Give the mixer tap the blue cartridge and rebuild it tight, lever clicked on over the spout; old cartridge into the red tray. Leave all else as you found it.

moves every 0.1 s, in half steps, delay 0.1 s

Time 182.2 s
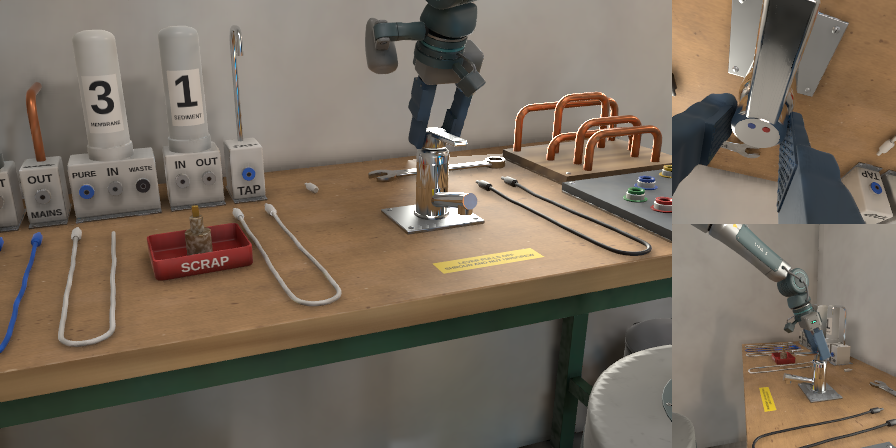C521 R528561496487592538405498470039e583459400

R503502497499502498500
R503498497499502498500
R503494497
hold
R503494497
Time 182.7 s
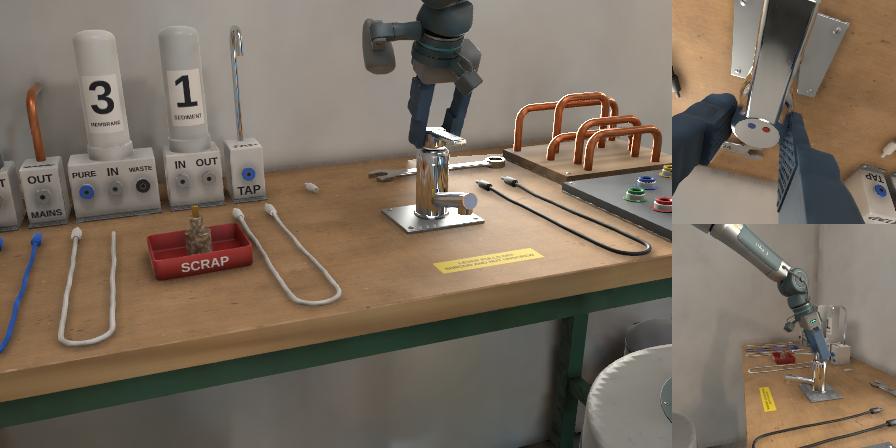C521 R528561496488592537404500471039e583459400

hold
hold
R503492497
R503490497
R503488497
R503488497
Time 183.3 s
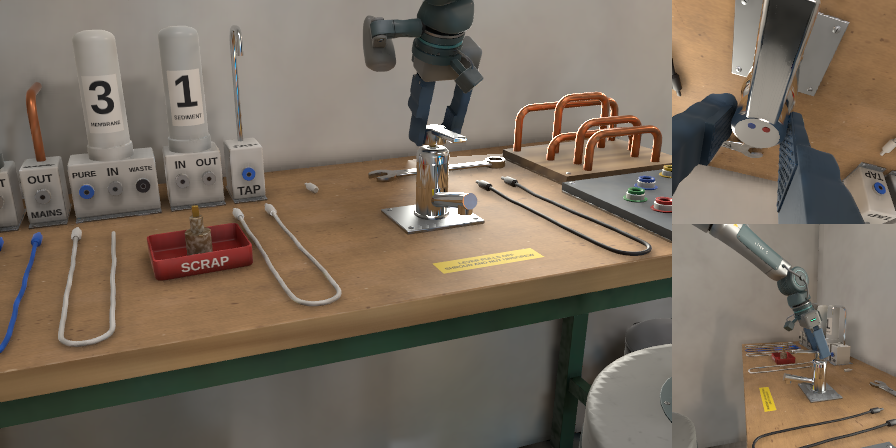C521 R528560496488592538404499471039e584459399

R503492497
R503500497
R503506497
R503508497
R503506497
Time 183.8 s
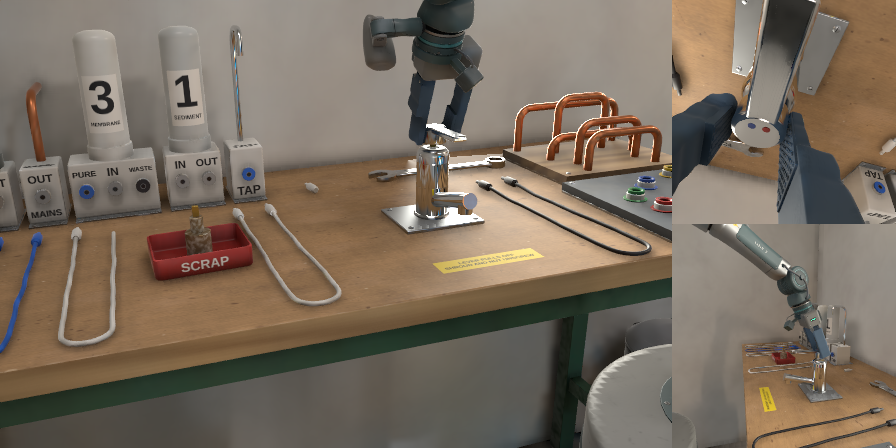C521 R528560496488592538404500471039e583459400

R503504497
R503504497
R502506499498500501500
R502512499497498503500
R501520502498498504500
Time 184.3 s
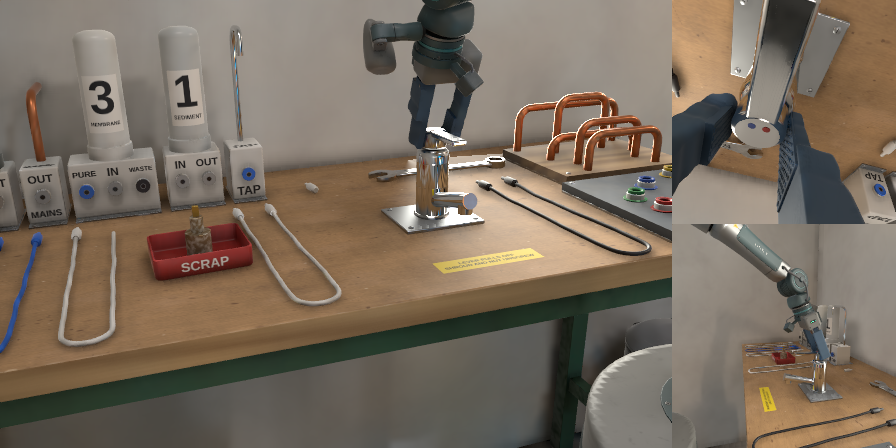C521 R528561496487592538404499471039e583459400

R500526503498498504500
R500532503495498504500
R500536503495498504500
R498536504495498504500
hold
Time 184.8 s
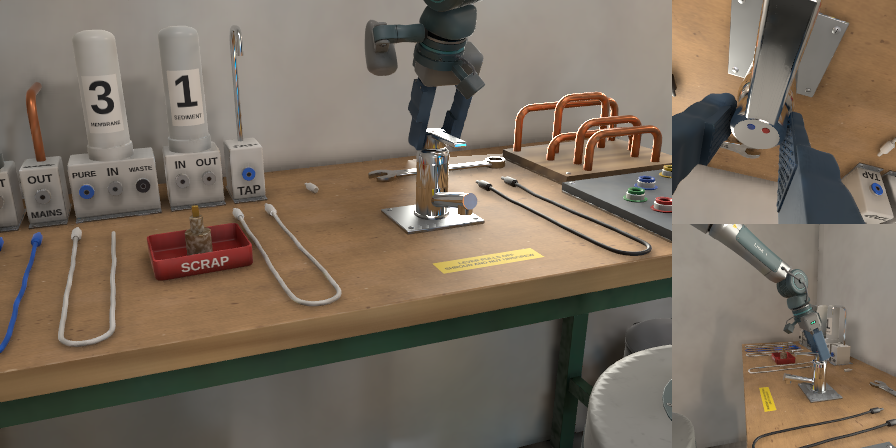C521 R528562496486592538405498470039e583459401

hold
hold
R500528503
R500522503497500503500
R501514502497502500500
R503504500499504498500
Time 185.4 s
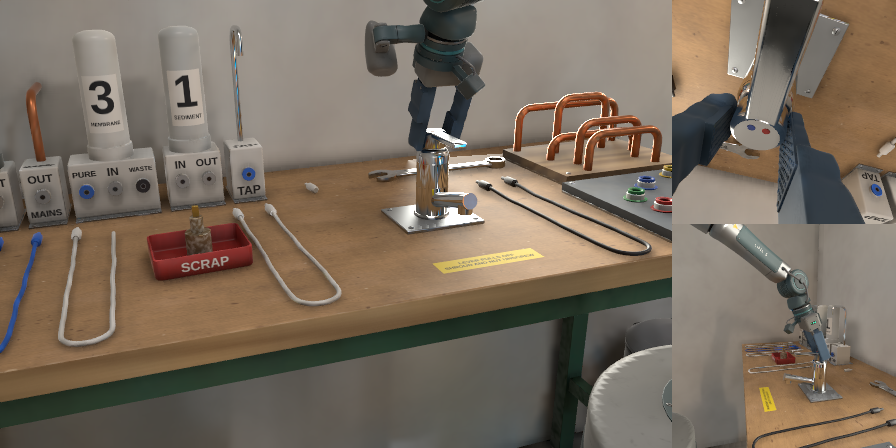C521 R528562496487592537405498469039e583459401

R504498499500504497500
R504494499
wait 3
R503492497
R502492499500500500500
hold
hold
R503492500500500500521
hold
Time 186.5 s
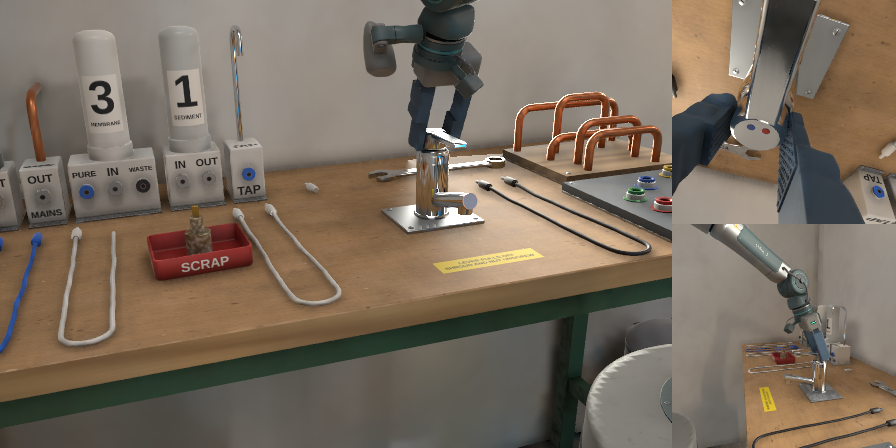C521 R528562496487592537405499470039e583459400

hold
hold
hold
hold
R501494494
R499488493
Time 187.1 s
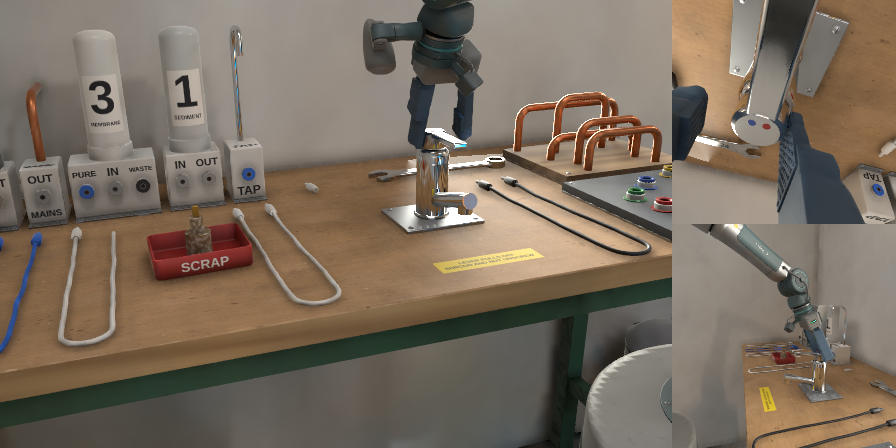C521 R528561496488592537405499470060e583459400

R500472487
R504456483500500500530
R508438478
R510428474
R510422471
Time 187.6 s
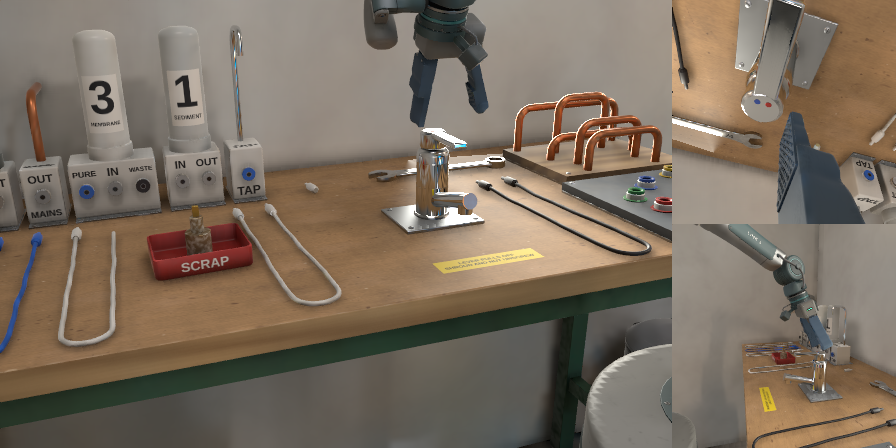C521 R529548491488592538405499470090e588457392

R510420471
R508428475
R508440481
R507458486
R505472491
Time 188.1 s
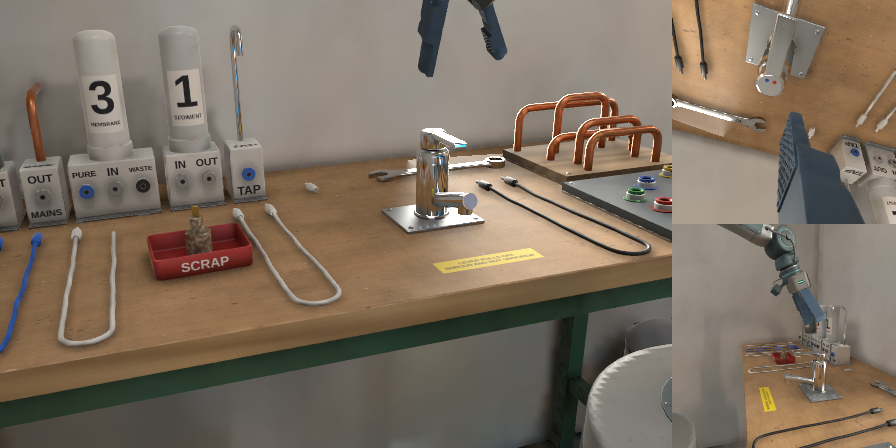C521 R531531486488592538405499470090e593456385

hold
hold
R502498499
hold
hold
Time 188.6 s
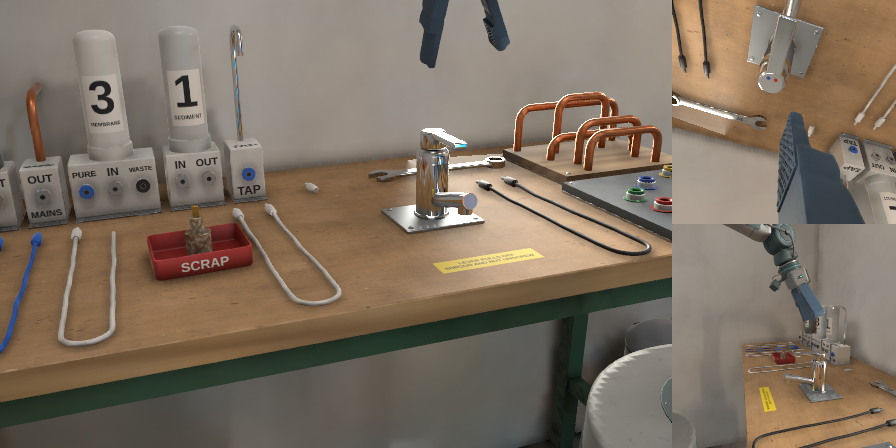C521 R531530485488592537405499470090e593456384

hold
hold
hold
hold
hold
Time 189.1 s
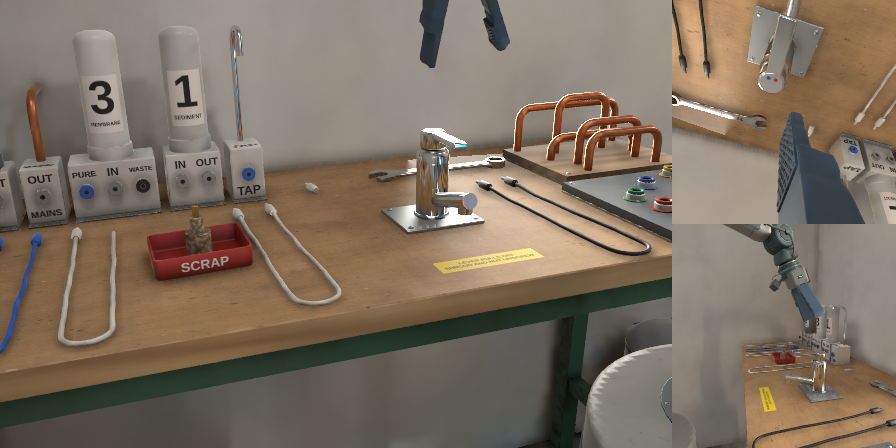C521 R531530485488592537405499470090e593456384

done
